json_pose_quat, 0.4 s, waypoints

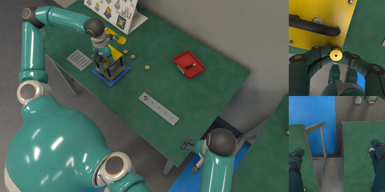R 322 -427 203, 1 1 -100, 0 100 1, 126, tips 0 -75 146, 12 74 147, -12 74 147. L 419 165 152, -1 1 -100, 17 -99 -1, 20, tips 0 19 145, 12 -18 146, -12 -18 146. Base. Camera 97 -376 968, 33 31 -89, 65 -76 -2
{"right": {"position": [0.322, -0.427, 0.203], "rotation": [0.004, 0.001, 1.000, 0.004], "gripper": 0.126, "thumb": [0.000, -0.075, 0.146], "index": [0.012, 0.074, 0.147], "middle": [-0.012, 0.074, 0.147]}, "left": {"position": [0.419, 0.165, 0.152], "rotation": [0.004, -0.997, -0.083, 0.002], "gripper": 0.020, "thumb": [0.000, 0.019, 0.145], "index": [0.012, -0.018, 0.146], "middle": [-0.012, -0.018, 0.146]}, "base": [0.000, 0.000, 0.000]}

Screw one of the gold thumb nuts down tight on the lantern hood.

{"left": {"position": [0.420, 0.165, 0.152], "rotation": [0.001, -0.862, -0.507, 0.002], "gripper": 0.019, "thumb": [0.000, 0.019, 0.144], "middle": [-0.012, -0.017, 0.146]}}
